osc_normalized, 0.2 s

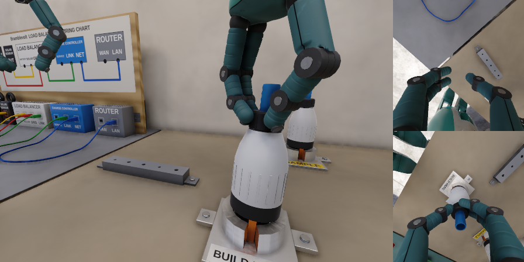R 375 -38 996, 0 1 -100, 88 48 1, 16, tips 0 -17 144, 12 9 144, -12 23 147. L 450 300 1060, -1 -1 -100, 54 -84 1, 26, tips 0 22 145, 12 -21 147, -12 -21 147. Base. Head 6 14. Camera 196 10 1020, 96 9 -25, 10 -100 0

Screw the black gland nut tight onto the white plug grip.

[0.001, 0.003, -0.001, -0.003, -0.001, -0.141, 0.98, 0.000, 0.000, 0.000, 0.000, 0.000, 0.000, 0.000, 0.000, 0.000, 0.000, 0.000, 0.000, 0.000, 0.000, 0.000, 0.58, 0.000, 0.000, 0.000, 0.000, 0.000, 0.000, 0.000, 0.000, 0.000, 0.000, 0.000, 0.000, 0.000, 0.000]
